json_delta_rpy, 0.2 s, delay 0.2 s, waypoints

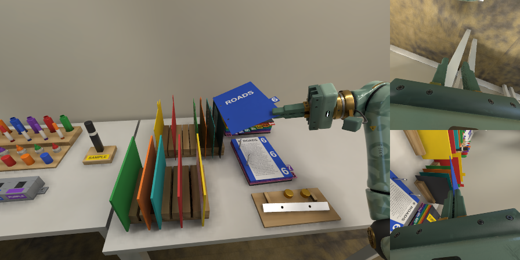R 511 -322 1093, 46 83 -32, -2 37 93, 1. L 293 149 662, 19 -22 -96, 8 97 -21, 28. Base. Head -12 37. Camera 171 -19 1337, 78 -17 -60, -21 -98 0

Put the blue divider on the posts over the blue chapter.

{"right": {"position": {"x": -26.3, "y": -60.2, "z": -73.2}, "rotation": {"roll": 9.6, "pitch": 0.0, "yaw": -0.7}, "grip": 0.00}, "left": {"position": {"x": 0.9, "y": 0.9, "z": -0.8}}, "base": {"forward": 0.0, "left": 0.1, "turn_left": 0.0}}
